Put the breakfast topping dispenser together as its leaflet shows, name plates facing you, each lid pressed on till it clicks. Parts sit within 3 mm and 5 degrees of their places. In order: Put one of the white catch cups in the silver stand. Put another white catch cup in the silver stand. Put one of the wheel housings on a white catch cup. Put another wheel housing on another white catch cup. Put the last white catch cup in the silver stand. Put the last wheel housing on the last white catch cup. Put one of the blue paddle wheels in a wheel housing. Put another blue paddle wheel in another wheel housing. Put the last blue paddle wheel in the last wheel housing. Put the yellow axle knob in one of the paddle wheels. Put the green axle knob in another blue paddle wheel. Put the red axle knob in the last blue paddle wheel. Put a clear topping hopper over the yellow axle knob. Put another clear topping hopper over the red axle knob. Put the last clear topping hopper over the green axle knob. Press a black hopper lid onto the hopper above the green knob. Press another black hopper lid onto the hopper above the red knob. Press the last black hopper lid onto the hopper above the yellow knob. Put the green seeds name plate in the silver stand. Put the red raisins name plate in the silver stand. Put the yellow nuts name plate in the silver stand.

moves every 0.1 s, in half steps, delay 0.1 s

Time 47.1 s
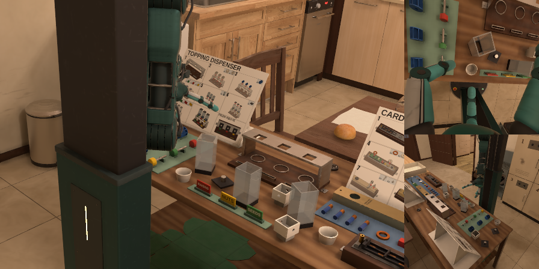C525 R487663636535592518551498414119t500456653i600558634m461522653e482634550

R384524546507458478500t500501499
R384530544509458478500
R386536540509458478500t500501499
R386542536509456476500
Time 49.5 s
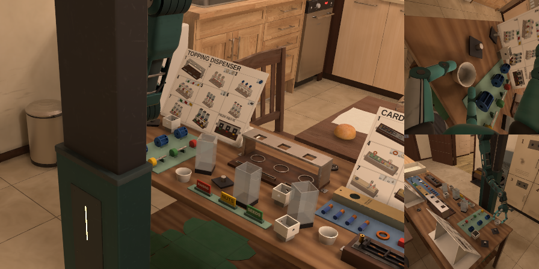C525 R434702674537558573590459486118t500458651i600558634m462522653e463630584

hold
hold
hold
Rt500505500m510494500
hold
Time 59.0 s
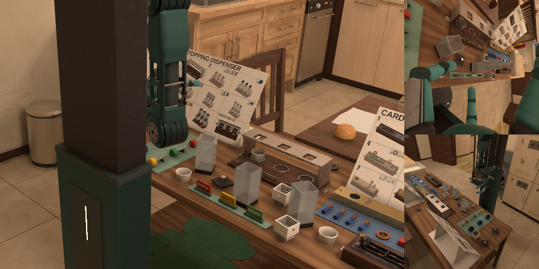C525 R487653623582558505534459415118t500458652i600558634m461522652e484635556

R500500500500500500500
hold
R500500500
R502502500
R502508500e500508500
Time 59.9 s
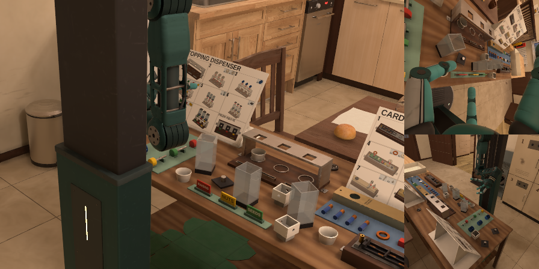C525 R487658623582557505533459415118t500458652i600558634m461522652e485641556

R500552500e502542498
R500548500e500542500
R500544500e500544500
R500542500e500544500
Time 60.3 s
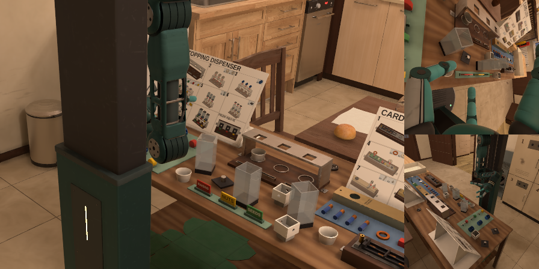C525 R487668623582557505533459415118t500458652i600558634m461522652e485650556

R500542500e500544500
R500544500e500544500
R500544500e500544500
R500542500e500544500
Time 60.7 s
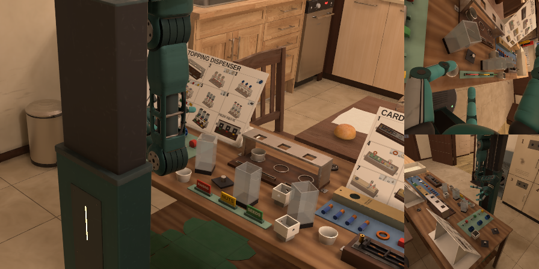C525 R487677623582557505533459415118t500458652i600558634m461522652e485659556

R500544500e500544500
R500546500e500544500
R500544500e500544500
R500542500e500544500
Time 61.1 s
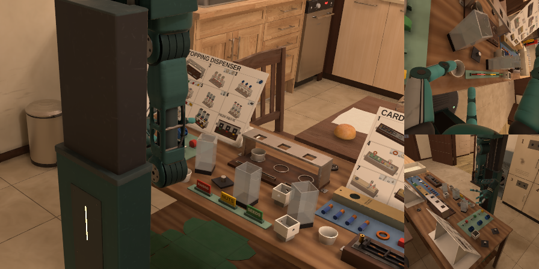C525 R487687623582557505533459415118t500458652i600558634m461522652e485668556

R500542500e500544500
R500538500e498544502
R500528500e496542504
R500514500e496526504
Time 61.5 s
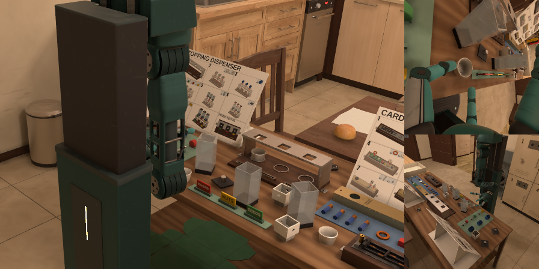C525 R487695623582557505533459415118t500458652i600558634m461522652e485677556

hold
hold
R500502500
hold
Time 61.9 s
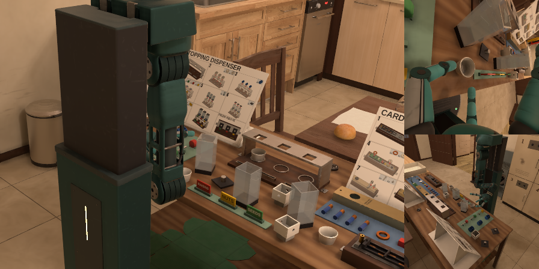C525 R487696623582557505533459415118t500458652i600558634m461522652e484678556

hold
R514512499
R528520499
R534524500
R532524502
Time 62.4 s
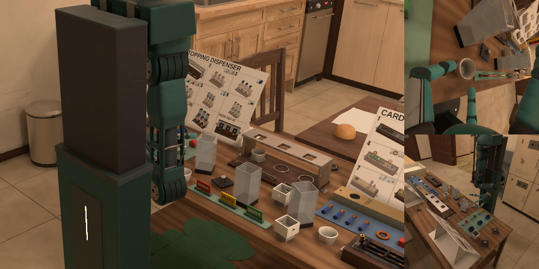C525 R491699622582557504533459415118t500458652i600558634m461522652e486678553

R530522502
R526520501
R518512499
R506504500500500500500
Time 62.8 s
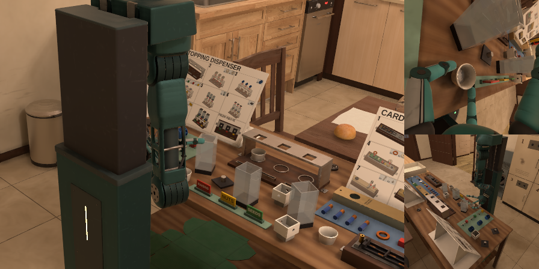C525 R497703623582557504533459415118t500458652i600558634m461522652e487677549

hold
hold
hold
Rt500505500m508495500
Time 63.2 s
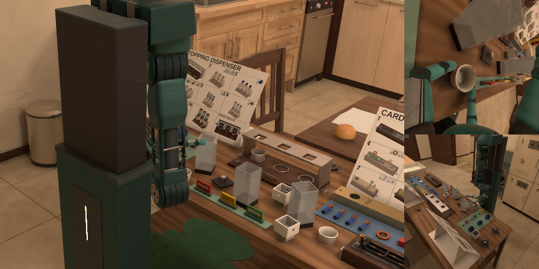C525 R497703623582557504533459415118t500458652i600558634m461522652e487677549

Rm509495500
Rm509495500
hold
Rt500502500m504498500
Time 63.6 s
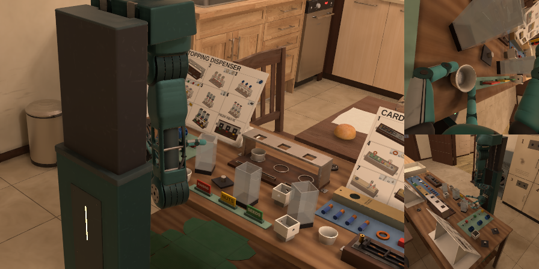C525 R497703623582557504533459415109t500462652i600558634m469518653e487677549

Rt500505498m505497500
Rt500506497m506496499
Rt500506497m507496499
Rt500507497m509495497
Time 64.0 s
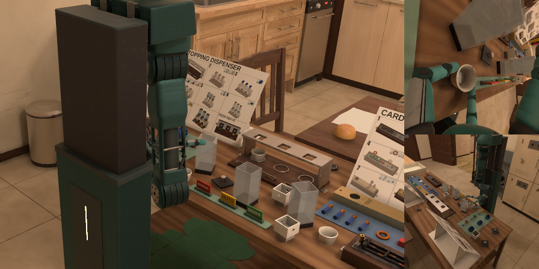C525 R497703623582557504533459415107t500464650i600558634m470517653e487677549

Rt500507498m510494496
Rt500506500
hold
R500496500
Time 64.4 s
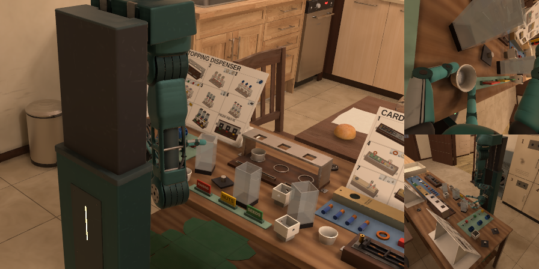C525 R497703623582557504533459415107t500463651i600558634m471517652e487677549

R502472500498504496500
R502440500498508492500
R508408500495514486500
R518390497493522480500
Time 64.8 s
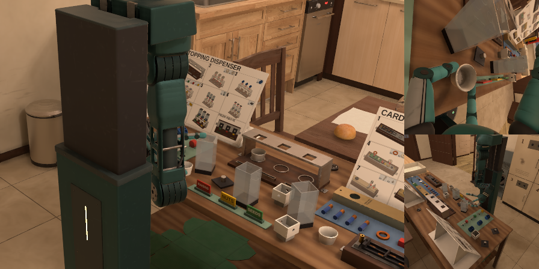C525 R498692622585553499527456414107t500463652i600558634m472516652e484678555

R540388492491528476500
R561400487487528477500
R587424483483526483500
R607448482479522489500
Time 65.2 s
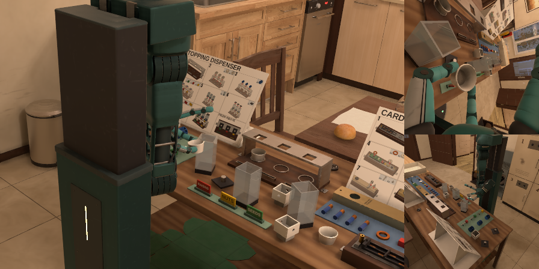C525 R510671619589540479504446416107t500463652i600558634m472516652e478678567

R621476484480514497500
R628498487480508503500
R628518491483502511500
R626530497485494519500
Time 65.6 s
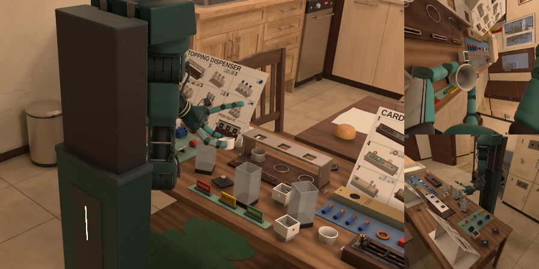C525 R536670616586538466499435424107t500463652i600558634m472516652e481678571

R624538502489486525500
R622544504495478526500
R618550504505468526500
R616554506513460525500
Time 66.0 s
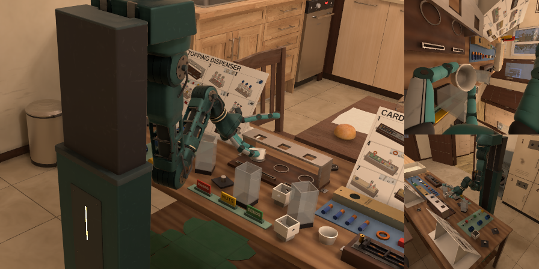C525 R561679617582552476521434428107t500463652i600558634m472516652e488677574

R613558508527450519500
R605558511537444512500
R576548506540448506500
R552532505536458500500
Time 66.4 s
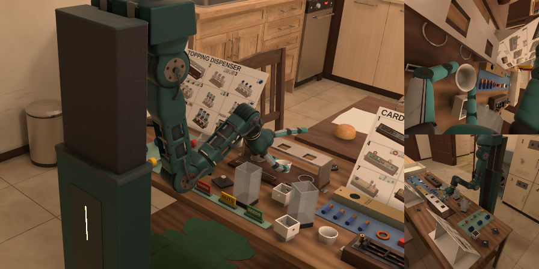C525 R581690620577561518553453430107t500463652i600558634m472516652e494677569

R534526506522476499500
R526524507
R516516505502498500500
hold
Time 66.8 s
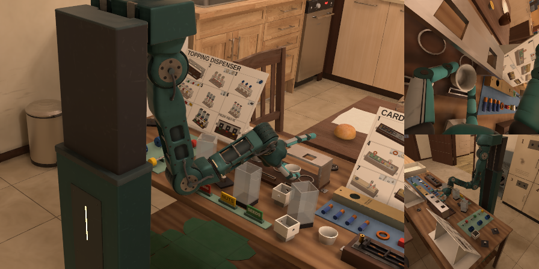C525 R587695621575558532561459432107t500463652i600558634m472516652e497677568

R500500500
hold
R502502502
R516504505504500500500
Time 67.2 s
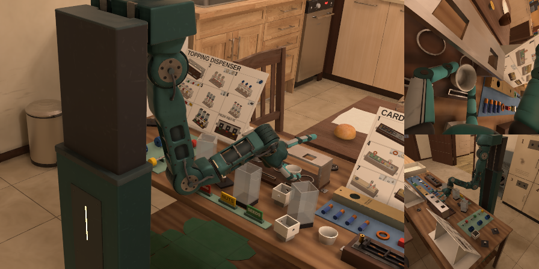C525 R587695621575558532561459432107t500463652i600558634m472516652e497677568

R530508508508500502500
R539510512508500502500
R541510514
R541510516
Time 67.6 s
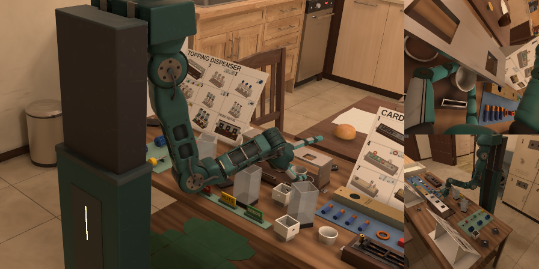C525 R595697624575557535561463430107t500463652i600558634m472516652e502675570

R537512514
R524516509
R510516503
R502510502
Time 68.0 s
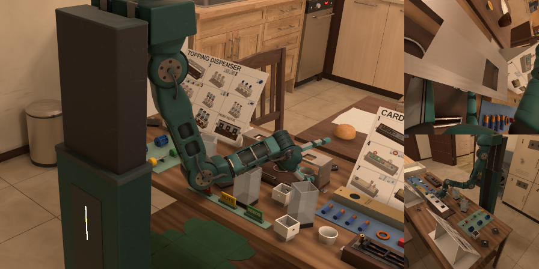C525 R600700626575557535561463430107t500463652i600558634m472516652e507674571

R500504500
hold
hold
Rt500490500m491505500
R500500500t500485499
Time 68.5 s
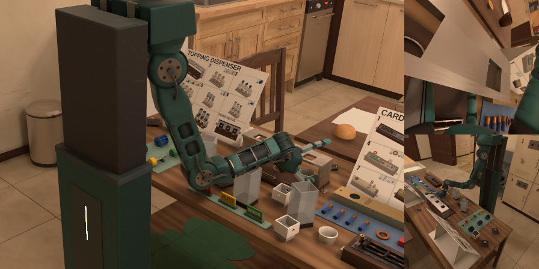C525 R600700626575556535561463430108t500462652i600558634m471517652e507674571

Rt500485499m491505500
Rt500495500m491505500
Rt500504501m496502500
Rt500507501
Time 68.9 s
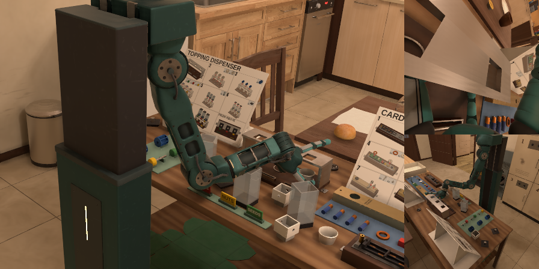C525 R600701626575557535561463430124t500450652i600558634m461523652e507674571

Rt500506501m501500501
Rt500504500
Rt500503499
hold
hold
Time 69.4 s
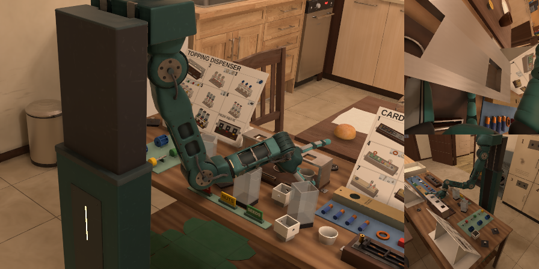C525 R600701626575557535561463430118t500458651i600558634m461522653e507674571

Rt500501500
R496498498t500481501i474485518m493504500
R482486491t500486501i466480519
R463472484t500492500i467481515
R451464479i480489505
